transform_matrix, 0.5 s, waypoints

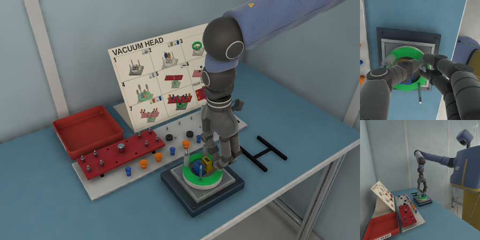R 614 -121 115, -5 -5 -100, -98 -16 6, 1, tips 0 -12 177, 15 13 179, -15 10 178. Base. Camera 101 261 755, 70 -35 -63, -45 -89 0
matrix: 0.164 -0.985 -0.054 0.614 -0.986 -0.162 -0.051 -0.121 0.042 0.062 -0.997 0.115; gripper: 0.001; thumb: 0.000 -0.012 0.177; index: 0.015 0.013 0.179; middle: -0.015 0.010 0.178
base: 0.000 0.000 0.000

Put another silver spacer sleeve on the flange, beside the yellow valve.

matrix: 0.164 -0.985 -0.054 0.614 -0.986 -0.161 -0.052 -0.122 0.042 0.062 -0.997 0.115; gripper: 0.016; thumb: 0.000 -0.019 0.177; index: 0.015 0.020 0.178; middle: -0.015 0.019 0.178
